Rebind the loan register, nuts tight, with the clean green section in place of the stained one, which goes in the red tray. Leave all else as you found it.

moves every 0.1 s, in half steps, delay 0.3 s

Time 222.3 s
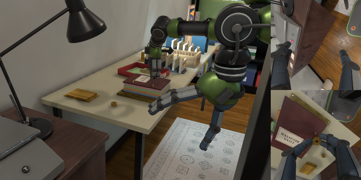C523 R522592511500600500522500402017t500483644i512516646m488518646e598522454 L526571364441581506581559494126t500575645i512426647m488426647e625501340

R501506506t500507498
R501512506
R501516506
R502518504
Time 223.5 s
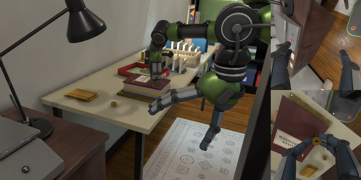C523 R523597512500600500522500402018t500482645i512516646m488518646e597522455 L526571364441581506581559494126t500575645i512426647m488426647e625501340

R500516504
R500514504
R501512503
R501510503
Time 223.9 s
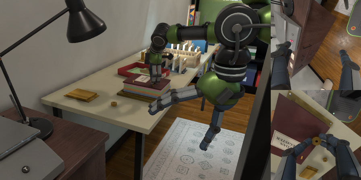C523 R523600512500600500522500402018t500482645i512516646m488518646e597522455 L526571364441581506581559494126t500575645i512426647m488426647e625501340

R501508503
R500508504
R501508506
R501510506
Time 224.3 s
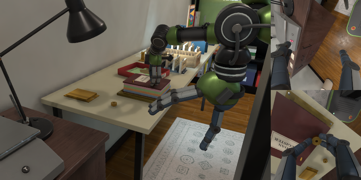C523 R523601511500600500522500402018t500482645i512516646m488517647e597522455 L526571364441581506581559494126t500575645i512426647m488426647e625501340

R501502506t500508497
hold
hold
hold
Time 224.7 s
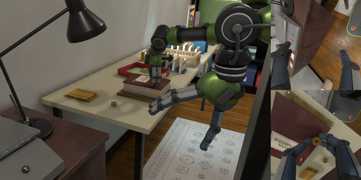C523 R523601512499600500522500402018t500483645i512516646m488518646e597522455 L526571364441581506581559494126t500575645i512426647m488426647e625501340

hold
hold
R501504503498544499500t500509497i500492497m500491497
R501504503498590499500t500510496m500490497
R501504503501622498500t500508497i500493498m500492497
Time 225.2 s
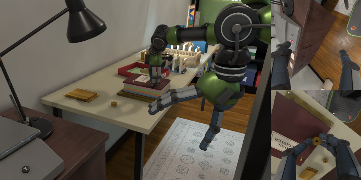C523 R523601512500600500522500402018t500483645i512517646m488518647e597522455 L526571364441581506581559494126t500575645i512426647m488426647e625501340

R501504503501630498500t500507498i500494498m500493498
R502504501501632498500t500508497i500493498
R502504501499634497500t500506498i500494498m500494498
R501504503499634497500t500502499i500498499m500498499
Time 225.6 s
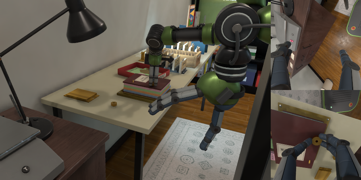C523 R523601511499600499481499402017t500483645i512516646m488517646e593524459 L526571364441581506581559494126t500575645i512426647m488426647e625501340

R501504503499618497500t500499500i500501500m500501500
R501504503498542499500t500498500i500502500m500502500
R500504504498456499500t500497500i500503500m500503500
R498504506497392501500t500495500i500504500m500504500
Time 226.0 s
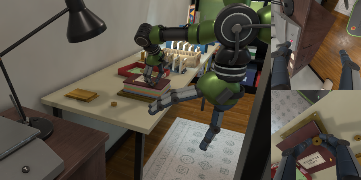C523 R523601511499600500416500446018t500483645i512517646m488518647e582526465 L526571364441581506581559494126t500575645i512426647m488426647e625501340

R500504504498368499500t500495500i500506500m500505500
R498502503500364500500t500495500i500504500m500503500
R498502503500362500500t500504501i500496501m500495500
R498504503499362502500t500504501i500496501m500495500
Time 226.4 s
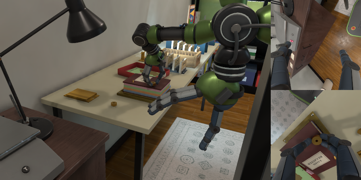C523 R523601511500600500424500435026t500479645i512521646m488522647e584526464 L526571364441581506581559494126t500575645i512426647m488426647e625501340

R498504503499366502500t500504500m500495500
R498504503499378502500i500499500m500499500
R498504503499392502500t500505498i500496499m500496499
R500504504499416502500t500510497i500493498m500493498
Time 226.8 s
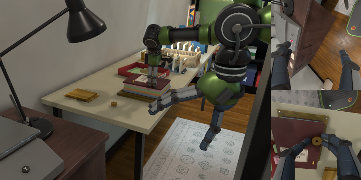C523 R523601511501600499497499400024t500480646i512520647m488520647e595523457 L526571364441581506581559494126t500575645i512426647m488426647e625501340

R501504506501474503500t500513496i500490497m500491497
R502504504502534501500t500510497i500494498m500493498
R502504504500580500500t500510497i500494498m500492498
R504502505500610500500t500511496i500493498m500491497
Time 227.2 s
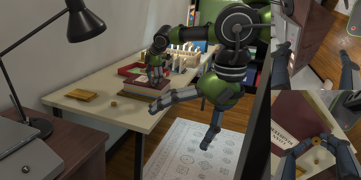C523 R522601511501600499555499416018t500482645i512517646m488518646e597521452 L526571364441581506581559494126t500575645i512426647m488426647e625501340

R503502507502626501500
R504502505503636499500m500492497
R502502504502638497500
R502502504500638496500
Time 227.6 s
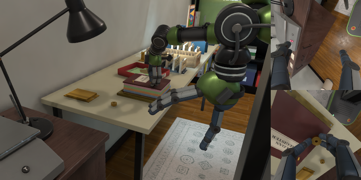C523 R522601511500600498521498402017t500482645i512516646m488517646e596522456 L526571364441581506581559494126t500575645i512426647m488426647e625501340

R501502503499636497500t500507497i500496498m500494498
R501502503501636498500t500501500i500499500m500498500
R501502503499608497500t500499500i500501500m500501500
R501502503499526497500t500497500i500502500m500502500
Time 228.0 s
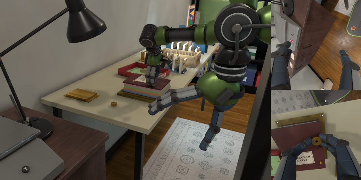C523 R523601511500600500434499425017t500483645i512516646m488518646e584526464 L526571364441581506581559494126t500575645i512426647m488426647e625501340

R501504506498442499500t500496500i500503500m500503500
R498504506499386502500t500494500i500506500m500505500
R500504504499368502500i500506500m500505500
R500502504500362500500
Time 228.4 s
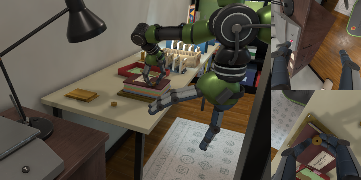C523 R523601511500600500407500463021t500481645i512518647m488519647e580526466 L526571364441581506581559494126t500575645i512426647m488426647e625501340

R500502504500362500500t500504500i500495500m500495500
R498504503500362500500t500504500i500495500m500495500
R498504503499366502500m500495500
R498504503499380502500t500504500i500495500m500495500
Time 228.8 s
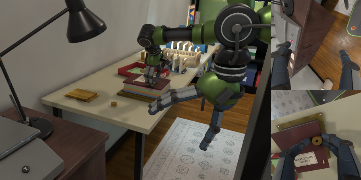C523 R523601511500600499451499413031t500476645i512524647m488524647e588525462 L526571364441581506581559494126t500575645i512426647m488426647e625501340

R500504504499392502500t500503499i500497499m500497499
R498502506501426503500t500507498i500495498m500494498
R500504504501486503500t500510496i500493497m500492497
R501502506501546503500
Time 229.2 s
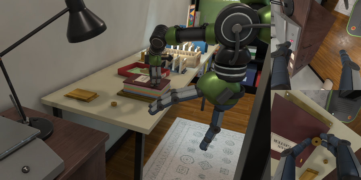C523 R523601511502600499528498404022t500480645i512519647m488519647e596522455 L526571364441581506581559494126t500575645i512426647m488426647e625501340

R501502506501588503500t500507498i500496499m500494498
R501502506502614501500t500508498i500496499m500493498
R501502506503628499500t500506498m500494498
R501502506501634498500t500507498m500493498
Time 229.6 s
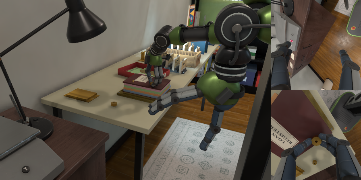C523 R522602511501600499547499411018t500482644i512515645m488517646e597522453 L526571364441581506581559494126t500575645i512426647m488426647e625501340

R502502504501636498500t500508497i500494498m500492497
R502502504500636500500t500509497i500493498m500491497
R501502503500638500500t500505498i500496499m500495498
R501502503498638499500t500501500i500499500m500499500
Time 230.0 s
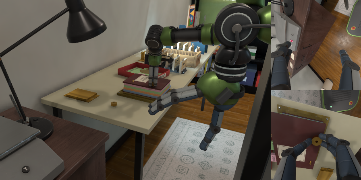C523 R523602511500600500476500403018t500482645i512516646m488518646e592524460 L526571364441581506581559494126t500575645i512426647m488426647e625501340

R501502503499596497500t500498500i500501500m500501500
R500502504498508496500t500496500i500502500m500502500
R500504504498426499500t500495500i500503500m500503500
R498504503497380501500t500495500i500504499m500504499
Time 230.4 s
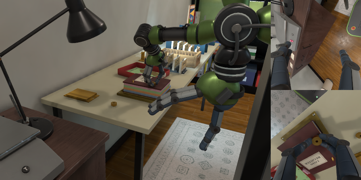C523 R523601511499600500408499461019t500483645i512517646m488519647e579526467 L526571364441581506581559494126t500575645i512426647m488426647e625501340

R501504503497366501500t500496501i500505500m500504500
R498502503499364502500t500497501
R498504503499362502500t500503501i500497501m500496500
R496504502499362502500t500505500
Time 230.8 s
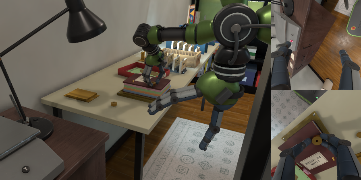C523 R523601511500600500430500429027t500477645i512521646m488522646e585526464 L526571364441581506581559494126t500575645i512426647m488426647e625501340

R496504502499368502500m500495500
R498504503499384502500t500505500i500495500m500495500
R500504504499396502500t500502499i500498499m500499499
R500504504501438503500t500505498i500496499m500497499
